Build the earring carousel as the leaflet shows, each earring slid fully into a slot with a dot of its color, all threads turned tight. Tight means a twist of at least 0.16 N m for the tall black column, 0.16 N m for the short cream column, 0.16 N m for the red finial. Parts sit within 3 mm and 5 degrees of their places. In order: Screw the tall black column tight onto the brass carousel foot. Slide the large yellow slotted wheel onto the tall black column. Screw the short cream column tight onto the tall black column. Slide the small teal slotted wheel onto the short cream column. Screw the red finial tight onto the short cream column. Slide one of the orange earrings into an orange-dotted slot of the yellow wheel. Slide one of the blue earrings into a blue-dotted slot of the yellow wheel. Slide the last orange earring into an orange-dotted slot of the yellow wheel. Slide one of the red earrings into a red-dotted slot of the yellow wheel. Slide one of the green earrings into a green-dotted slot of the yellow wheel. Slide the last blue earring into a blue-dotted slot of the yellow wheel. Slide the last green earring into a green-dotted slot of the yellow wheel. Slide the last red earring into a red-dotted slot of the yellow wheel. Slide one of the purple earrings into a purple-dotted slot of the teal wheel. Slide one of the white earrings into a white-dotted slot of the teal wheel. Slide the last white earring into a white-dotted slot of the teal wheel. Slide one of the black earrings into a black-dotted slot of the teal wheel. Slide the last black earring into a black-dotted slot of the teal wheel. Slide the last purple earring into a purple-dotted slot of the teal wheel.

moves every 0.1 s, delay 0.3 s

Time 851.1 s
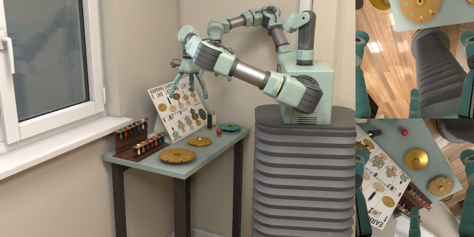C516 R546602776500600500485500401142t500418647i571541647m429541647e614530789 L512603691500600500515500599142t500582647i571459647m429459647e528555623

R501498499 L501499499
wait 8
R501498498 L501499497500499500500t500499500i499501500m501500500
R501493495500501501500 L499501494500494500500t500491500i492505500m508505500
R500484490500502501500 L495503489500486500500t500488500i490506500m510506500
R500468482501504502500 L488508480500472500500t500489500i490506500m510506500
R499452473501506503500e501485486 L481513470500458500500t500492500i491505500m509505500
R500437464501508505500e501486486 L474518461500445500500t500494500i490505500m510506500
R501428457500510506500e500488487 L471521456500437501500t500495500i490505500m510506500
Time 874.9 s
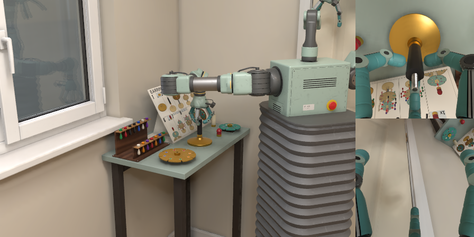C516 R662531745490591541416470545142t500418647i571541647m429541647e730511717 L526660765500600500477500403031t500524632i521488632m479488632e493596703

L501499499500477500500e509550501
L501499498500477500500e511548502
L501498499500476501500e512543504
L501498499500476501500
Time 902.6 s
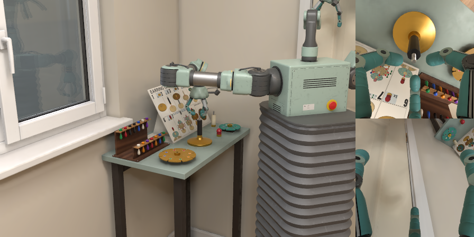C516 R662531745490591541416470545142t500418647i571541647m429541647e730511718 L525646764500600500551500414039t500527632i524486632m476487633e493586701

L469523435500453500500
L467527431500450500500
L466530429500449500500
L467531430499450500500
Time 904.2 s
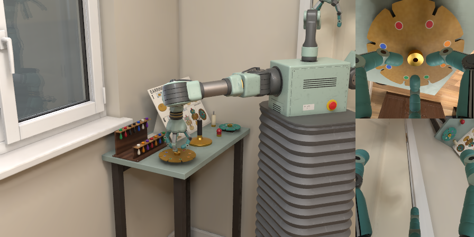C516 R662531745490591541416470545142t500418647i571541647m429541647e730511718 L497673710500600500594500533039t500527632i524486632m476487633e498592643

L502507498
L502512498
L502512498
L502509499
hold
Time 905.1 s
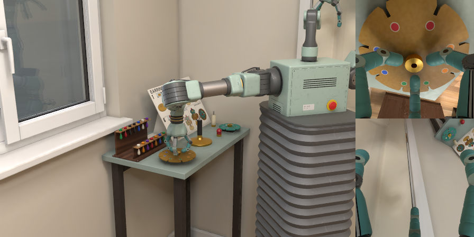C516 R662531745490591541416470545142t500418647i571541647m429541647e730511718 L498678709500600500594500533039t500527632i524486632m476487633e498593644

L501499500
L501500500
L501502500
L501503499
L501503499
L501503499
L501503499
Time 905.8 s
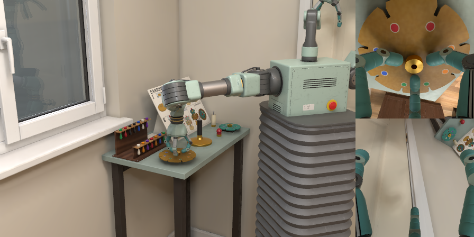C516 R662531745490591541416470545142t500418647i571541647m429541647e730511718 L498678709500600500594500533039t500527632i524486632m476487633e498593644

L501503499
L501498499
Lt500500501i500500501m500499501
hold
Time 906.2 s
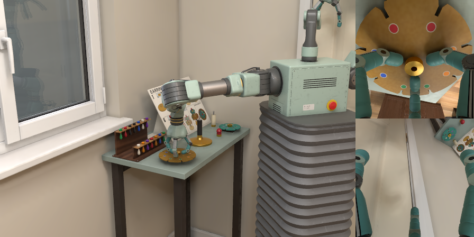C516 R662531745490591541416470545142t500418647i571541647m429541647e730511718 L498680709500600500594500533038t500527632i524486632m476487632e498593645

hold
hold
hold
L501499500t500495500i496503500m504502500
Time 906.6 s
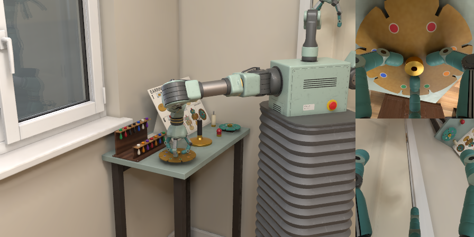C516 R662531745490591541416470545142t500418647i571541647m429541647e730510718 L498679709500600500594500533038t500527633i524486632m476486632e498593645

Lt500488500i490506500m510506500
Li490506500m510506500
Lt500499498i497502498m503502498
Lt500498496i494504494m505504494
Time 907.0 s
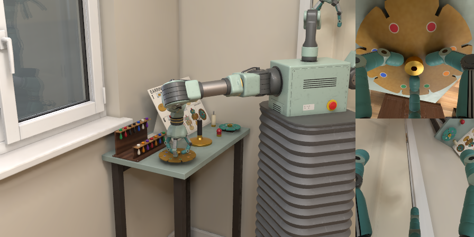C516 R662531745490591541416470545142t500418647i571541647m429541647e730511718 L498679709500600500594500533031t500523633i521488633m479488633e498593645

Lt500494493i489507490m511506490
Lt500492495
Lt500495497i492505495m508504496
Lt500497498i494504496m506503497
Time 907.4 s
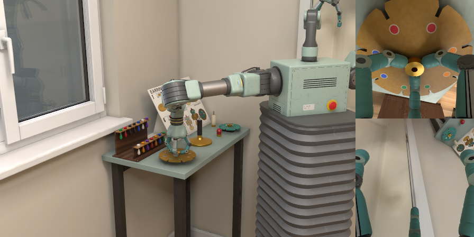C516 R662531745490591541416470545142t500418647i571541647m429541647e730511718 L498680709500600500594500533023t500520631i517490631m483491630e498593645

hold
hold
Lt500496498
L501497499
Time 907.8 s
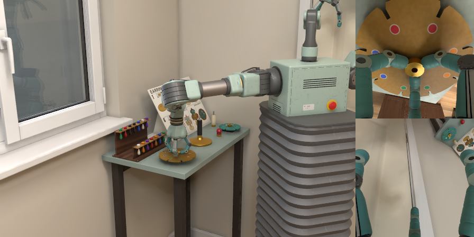C516 R662531745490591541416470545142t500418647i571541647m429541647e730511718 L498680709500600500594500533023t500520631i517491631m483491631e498593645

L501491499
L502483500
L504470505
L507460513
L513453527501498500500i493504496
L518452538t500494497i491505495m508504496
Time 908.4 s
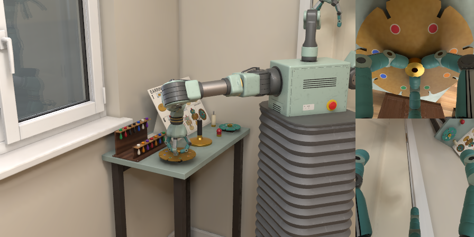C516 R662531745490591541416470545142t500418647i571541647m429541647e730511718 L498677709500600500594500533023t500520631i517491631m483491631e498592644

L522453548501497499500i490505494m509505495
L524455552501496499500t500493496i489506493m510505494
L525457554
L526459554501497500500
